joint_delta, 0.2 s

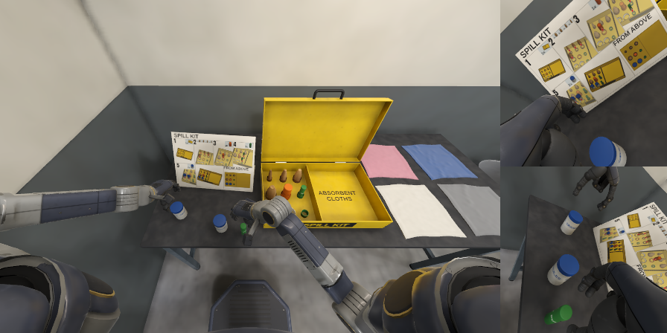R joints 49 10 -87 104 19 -68 -15, 367 29 142, 0 -1 -100, 58 82 0, 48, tips 15 15 124, 24 79 125, 6 78 125, -10 40 66, -21 39 60. L joints 67 95 -137 103 21 -21 87, 451 325 167, 0 -1 -100, -100 9 0, 80, tips 15 1 124, 24 -94 125, 7 -94 126, -10 -40 66, -22 -39 59. Torso joints 752. Base. Head 0 50. Camera 109 2 789, 64 0 -77, 0 -100 0

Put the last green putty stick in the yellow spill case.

R530493468485502521489500t500499500i501501500m500500500l500500500 L505443490441468518488499t500500500i500500500m500500500r500500500l500500500 B500500500
